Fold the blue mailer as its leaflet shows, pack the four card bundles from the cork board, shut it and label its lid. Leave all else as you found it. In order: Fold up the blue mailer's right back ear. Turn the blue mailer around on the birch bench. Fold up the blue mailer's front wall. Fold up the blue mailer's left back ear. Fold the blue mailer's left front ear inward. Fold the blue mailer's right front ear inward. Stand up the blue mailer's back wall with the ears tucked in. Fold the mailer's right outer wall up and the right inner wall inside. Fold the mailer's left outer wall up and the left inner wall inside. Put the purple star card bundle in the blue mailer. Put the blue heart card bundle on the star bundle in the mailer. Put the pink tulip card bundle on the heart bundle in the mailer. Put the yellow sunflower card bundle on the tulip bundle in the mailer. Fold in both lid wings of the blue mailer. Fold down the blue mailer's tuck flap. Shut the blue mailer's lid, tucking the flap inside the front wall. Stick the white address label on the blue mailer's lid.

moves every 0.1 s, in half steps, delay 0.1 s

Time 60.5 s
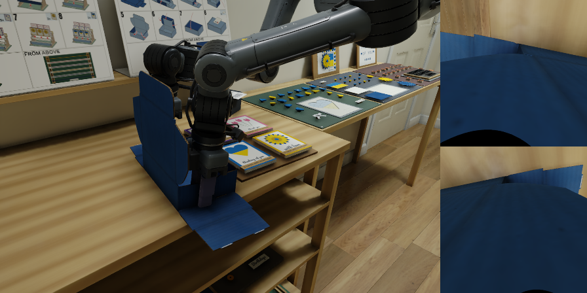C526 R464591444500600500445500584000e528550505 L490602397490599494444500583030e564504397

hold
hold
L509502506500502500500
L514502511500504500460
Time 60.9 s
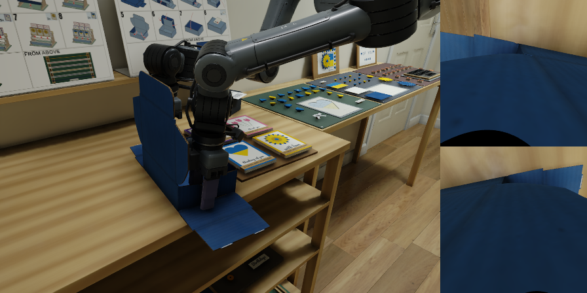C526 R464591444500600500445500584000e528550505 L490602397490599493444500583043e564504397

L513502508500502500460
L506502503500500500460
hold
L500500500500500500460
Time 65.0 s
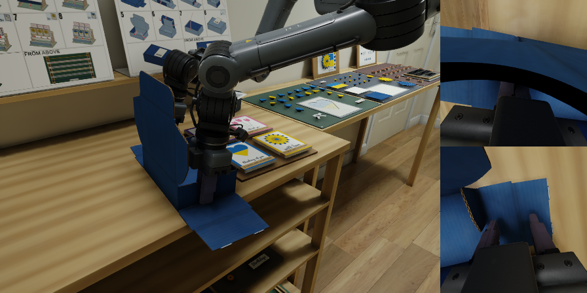C526 R456595457471596498448487584052e527554529 L492602399490599493446500584006e566505394

R447506578
R450508574
R460520562
R471532546
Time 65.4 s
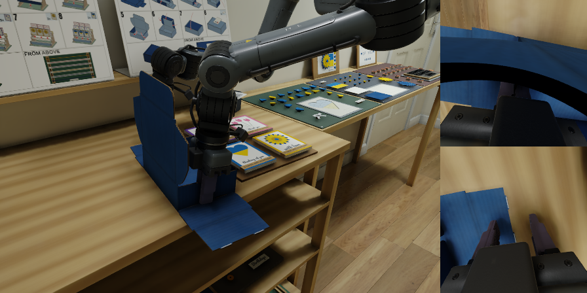C526 R445596474472596497448487584052e530555532 L492602399490599493446500584006e566505394

R486530524
R495520507
R500510500
hold
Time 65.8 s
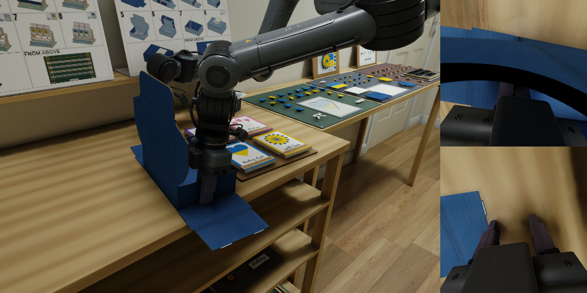C526 R441602480472596498448487584052e530555534 L492602399490599493446500584006e566505395

hold
R503504496 L502510498
R506502491 L502508498
R508502487
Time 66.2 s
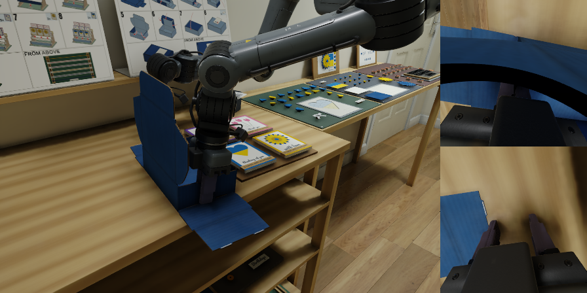C526 R441602480472596497448487584051e530555534 L492602399490599493446500584006e566505394

R511502484
R508494487498500500500
R506484491496500499500
R506472489488498500500
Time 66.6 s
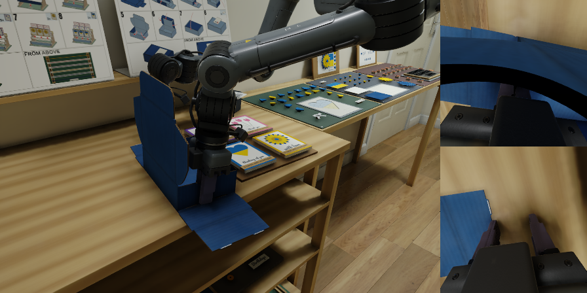C526 R442601478472596497448487584051e530555534 L492602399490599493446500584006e566505395

R508466487479498502500
R511462482472496507500e550510468
R514458480469496513500e558508470
R516454477471498517500e564506473
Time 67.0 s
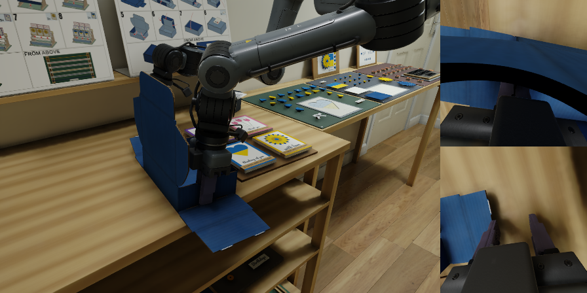C526 R443593476468593481446498584051e537557528 L492602398490599493446500584007e566505394

R520450469472498519500e563504477
R519450461474498522500e550504491
R516452454476498520500e537502509
R516460446479498517500
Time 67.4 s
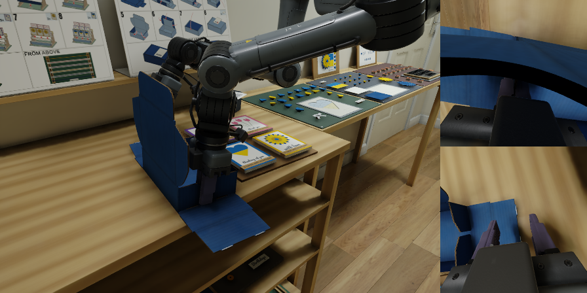C526 R447582468455581463444507583052e550558525 L492602398489599493446500584007e566505394

R513468439483498513500
R516480436488500508500
R520488434494500501500
R525500438
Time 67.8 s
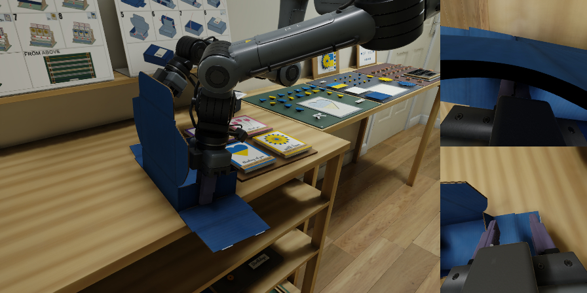C526 R450576455449573454443511581052e551558529 L492602398490599493446500584006e566505395

R528506444498498500500 L506510501
R528514456498498500500
R525518464
R522522469
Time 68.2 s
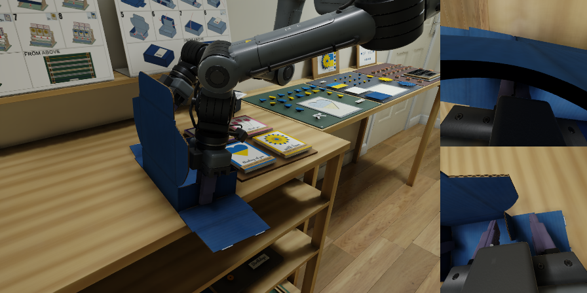C526 R456577443450573453442512581052e546558531 L492602398490599493446500584006e566505395

R521524475
R518526477
R516530480
R512530490502502500500
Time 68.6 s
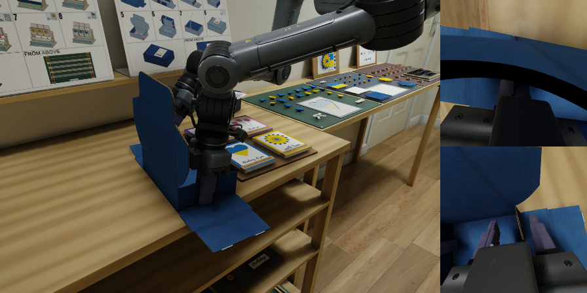C526 R460583437450573453442512581052e544558532 L492602398490599493446500584006e566505395

R509532497506502503494
R504532501509504506500
R502532500511506508488
R502532502511506508500
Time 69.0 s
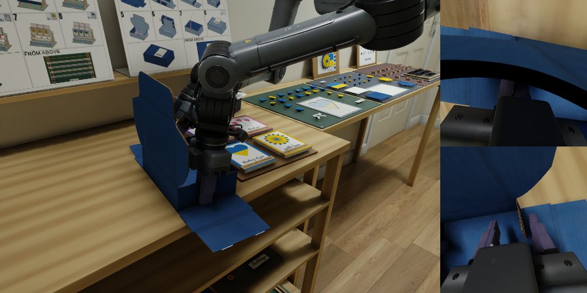C526 R461590436446573458444507583044e541557534 L492602398490599493446500584006e566505395

R499530504509504506500
R499530506506502503500
R499528506
R501518504
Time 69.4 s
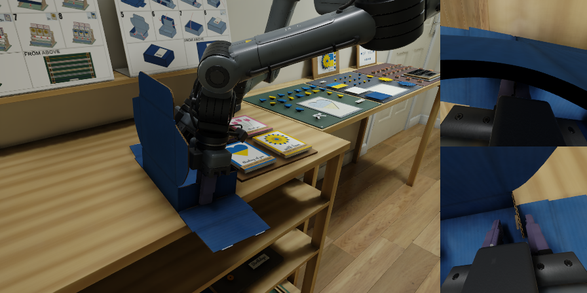C526 R460597437442573464446500584040e536557535 L492602398490599493446500584006e566505395

R502506502500500500485
R497500508
R494500513
R494500513
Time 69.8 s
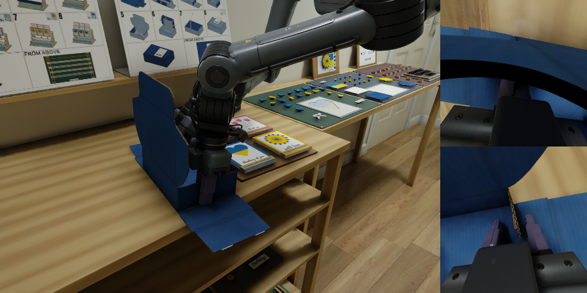C526 R460598438442573464446500584040e536557535 L492602398490599493446500584006e566505395

R497498508
hold
hold
R502502500500500500475
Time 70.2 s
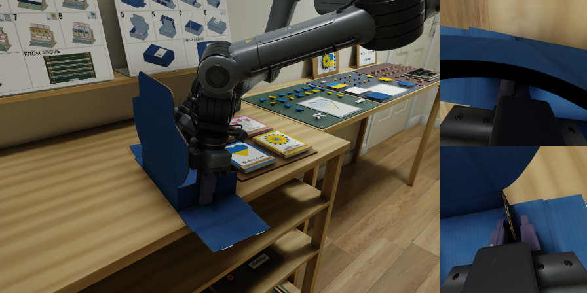C526 R459598439442573464446500584025e537557536 L492602398490599493446500584006e566505395

hold
hold
R501500504
hold
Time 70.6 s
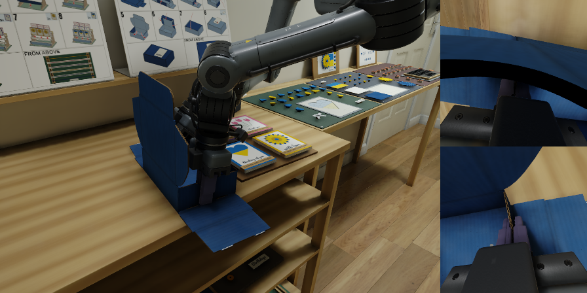C526 R459598439442573463446499584007e537557536 L492602398490599493446500584006e566505395

hold
hold
R499500504498500498523
hold
hold
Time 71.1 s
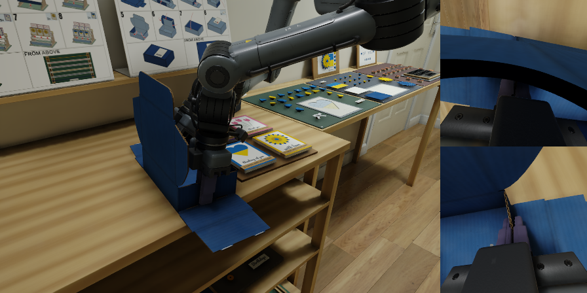C526 R459598439443573463446500584007e537557536 L492602398490599493446500584006e566505395

hold
R499500504500502500500
L504510503
hold
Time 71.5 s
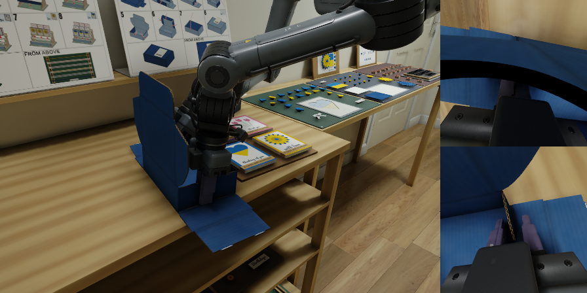C526 R459598439442573464446500584030e537557536 L492602398490599493446500584006e566505395

hold
R507478505505500495522
R516440513512502488500
R506428534520502481500
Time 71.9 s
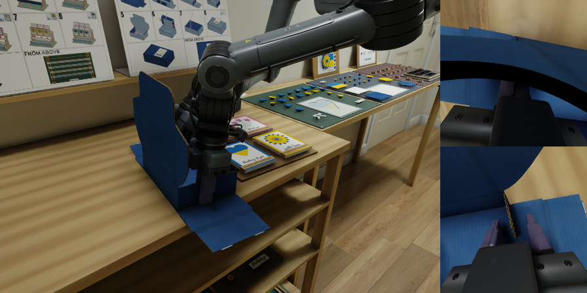C526 R460594440444576466446499584051e536557536 L492602398490599493446500584006e566505395

R481448562522502478500
R461472580525502476500
R452488587523502474500
R447502590522502478500
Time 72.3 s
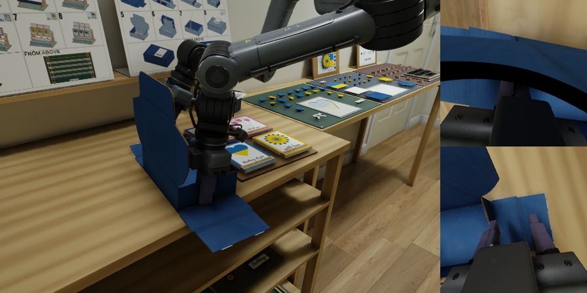C526 R455584454458589480447494585052e532556534 L492602398490599493446500584006e566505395

R451520591519502483500
R452534587519504487500
R455548579516504491500
R467556559511502496500
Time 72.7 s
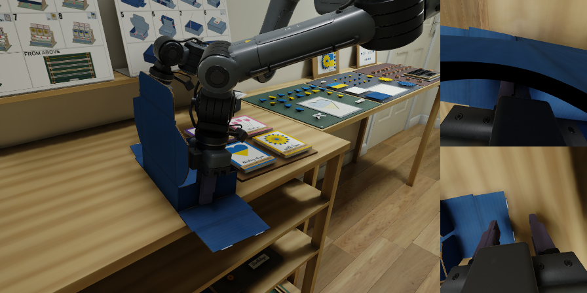C526 R444589473470595494448489584052e531555531 L492602398490599493446500584006e566505395

R487564528 L506510501
R499554506502500500500
R504534501
R502516502
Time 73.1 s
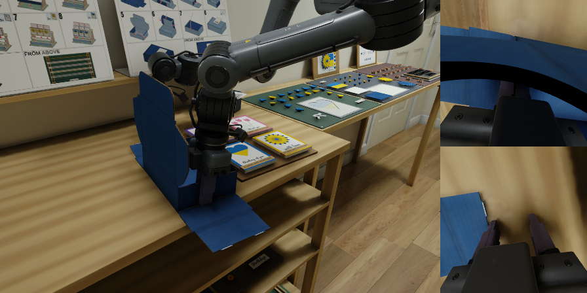C526 R441601479471596498448487584052e531555531 L492602398490599493446500584007e566505395

hold
hold
hold
hold
Re494500511
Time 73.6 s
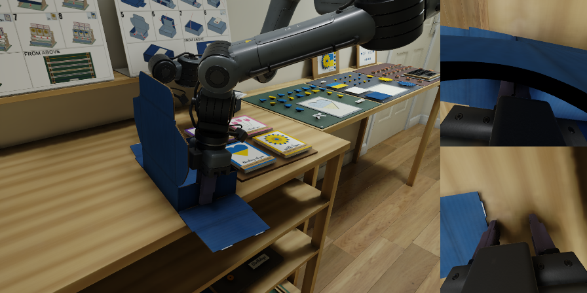C526 R441602479471596497448487584052e532556531 L492602398490599493446500584006e566505395

hold
R502506500e492498511
R505504497e492498511
R507502493
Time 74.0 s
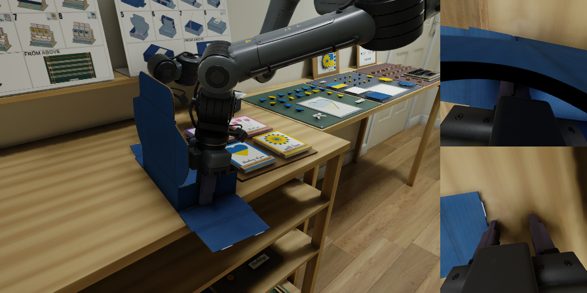C526 R441602479472596497448487584051e531555532 L492602398490599493446500584006e566505395

R512502488
R513500484500500500500
R511494486496500497500
R508484487491498496500
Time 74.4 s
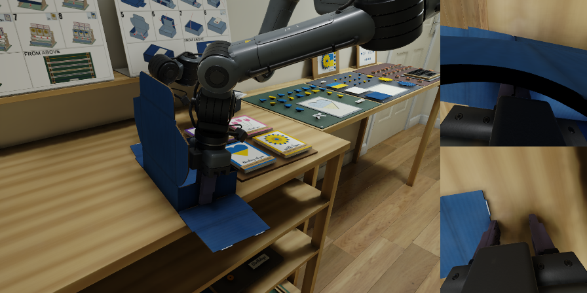C526 R442602477471596498448486584051e530555533 L492602399490599493446500584007e566505395

R511474484484498497500
R514468480479496502500 L504510503
R514468476472496507500
R519470471465496512500
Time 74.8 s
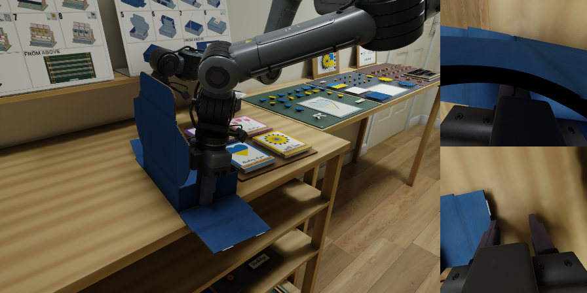C526 R443596475472595488446495584050e536557528 L492602398490599493446500584007e566505394

R522472465467496516500
R525472464472498519500
R521470461476498520500e555498488
R516464456478498520500e537500507
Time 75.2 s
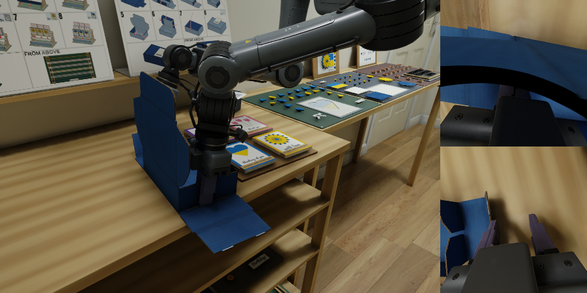C526 R447589469461586466444508583051e553557517 L492602398490599493446500584007e566505395

R511458449482500519500e519502520
R510458445487500516500e505504519
R513466441492500509500e489504514
R517474440496500501500e478502510
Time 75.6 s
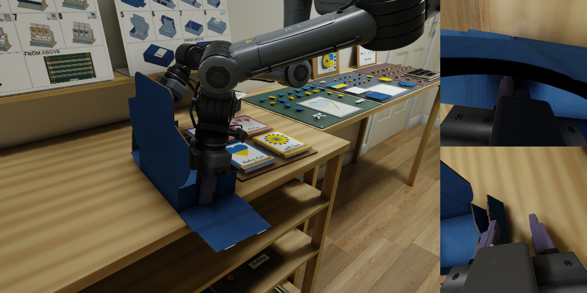C526 R450581458450574455443511581051e557557521 L492602398489599493445500584007e566505394

R522484443
R528496448498498498500
R528506456
R525514464498500500500
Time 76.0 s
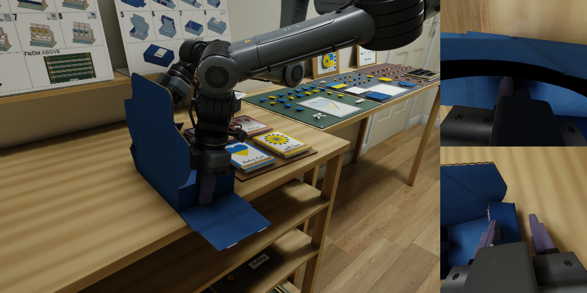C526 R454577445450573453442512581052e553558523 L491602398490599493445500584007e566505395

R521522471
R519526473
R516528477
R513530482
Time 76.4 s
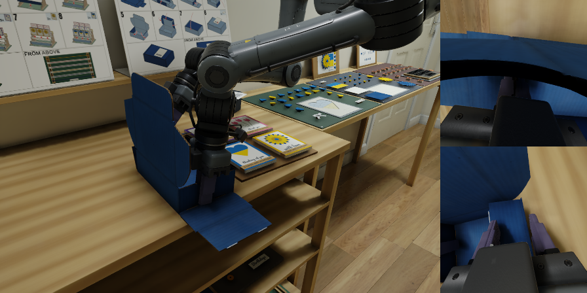C526 R459581438450573453442513581052e551558525 L491602398490599493445500584007e566505395

R512532492504502503500
R509534497505504505494
R506540501509504504500
R506554501513504504488
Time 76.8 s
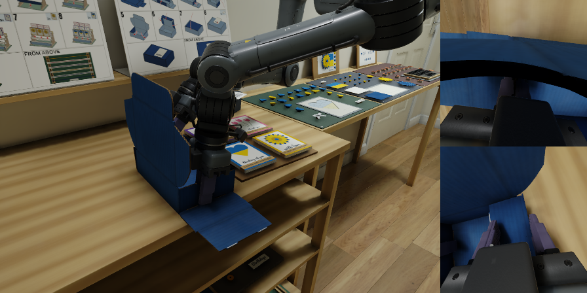C526 R460585435447571454443510582052e549558527 L491602398490599493445500584007e566505395

R508564499514504502500
R511576498511502498500
R509502496498498498505 L506502499500500500500
hold
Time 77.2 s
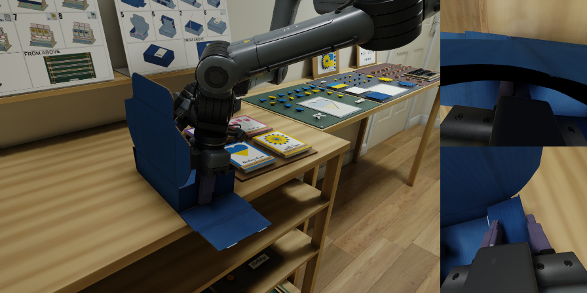C526 R459586436439570463447498585044e542557530 L491602399489599493445500584007e566505395

hold
hold
hold
hold
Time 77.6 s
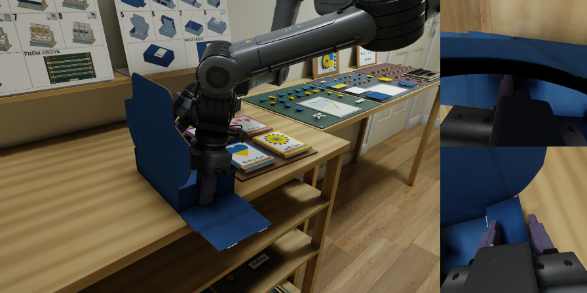C526 R460586435440570461446501584053e543558529 L492602398490599493445500583007e566505394

hold
R502502498499490494503 L502508502
R501504494500482490500 L502512502
R497512491498486489500
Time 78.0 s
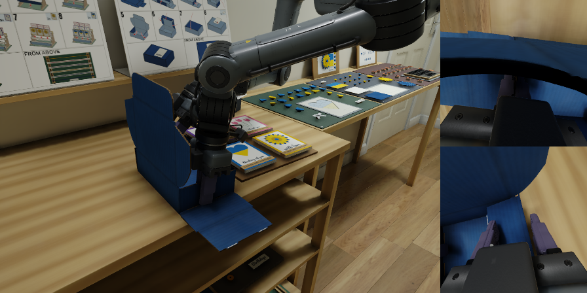C526 R461586435444572459443503582056e544558529 L492602398490599493445500584007e566505395

R496520491495492493493
R494526491
R493530493502502502486
R494534497507504505500
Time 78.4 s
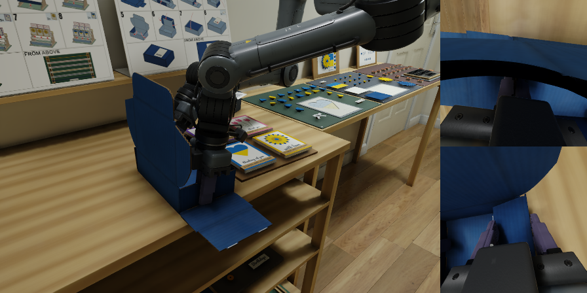C526 R459589433451573453438508578056e548558524 L492602398489599493445500583007e566505395

R496542499509504506484
R496534501
R502532502502500500500
R502522502502500500497
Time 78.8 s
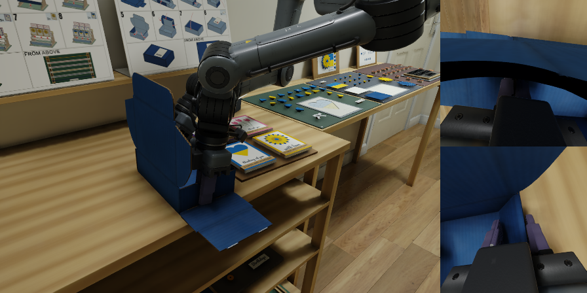C526 R458596432447573457439502579041e545558525 L491602398489599493445500583007e566505394

R502510502500500500484
R499504508
R496504509
R494502511
